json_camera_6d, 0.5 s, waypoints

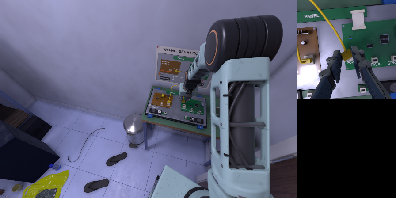R 245 4 827, 12 38 92, 99 2 -13, 23. Base. Camera 741, 0 -63 -78
{"arm": {"position": [0.245, 0.004, 0.827], "rotation": [0.065, -0.923, 0.380, 0.991, 0.015, -0.132], "gripper": 0.023}, "base": [0.000, 0.000, 0.000]}

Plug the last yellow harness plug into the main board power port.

{"arm": {"position": [0.248, 0.018, 0.818], "rotation": [0.263, -0.962, -0.077, 0.899, 0.273, -0.343], "gripper": 0.000}, "base": [0.000, 0.000, 0.000]}
